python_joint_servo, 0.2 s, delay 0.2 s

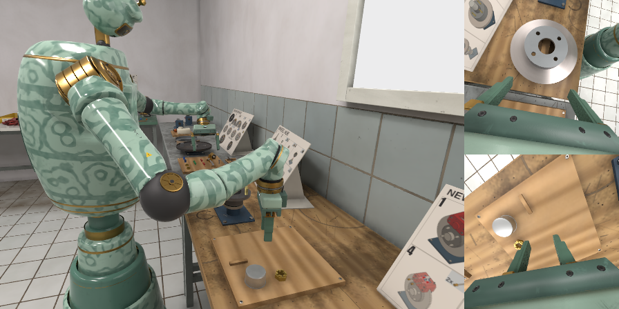R joints 38 45 -38 96 95 -121 -93, 460 -322 85, 0 0 -100, 26 97 0, 46. L joints 31 66 -29 90 127 -98 -50, 428 388 136, 1 -48 -88, -100 -1 -1, 110. Torso joints 370. Base. Camera 190 -911 479, 27 92 -27, 96 -27 2
right.servo_j([0.670, 0.783, -0.658, 1.680, 1.666, -2.111, -1.622])
right.gripper.move(0.046)
left.servo_j([0.537, 1.147, -0.513, 1.572, 2.208, -1.719, -0.871])
left.gripper.move(0.110)
torso.move(0.370)
base.move(0.000, 0.000, 0.000)

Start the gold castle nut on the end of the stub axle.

right.servo_j([0.598, 0.852, -0.555, 1.525, 1.594, -1.959, -2.000])
